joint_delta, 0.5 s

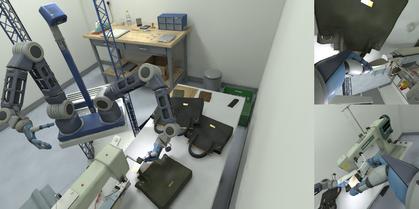R joints 19 -10 -10 142 81 64 -30, 526 -87 1153, 10 97 -23, 93 -17 -32, 81, tips 13 -10 103, 18 89 104, 3 90 105, -11 90 102. L joints 71 57 46 100 7 58 60, 620 278 901, 15 -99 -8, 1 -7 100, 0, tips 11 -37 105, 14 -45 106, 5 -38 52, -8 -36 47. Torso joints 507. Camera 1159 300 1701, -76 13 -64, 26 96 -12

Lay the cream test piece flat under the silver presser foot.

L476564494428536608528501t502488496i502514494m500500500r500500500
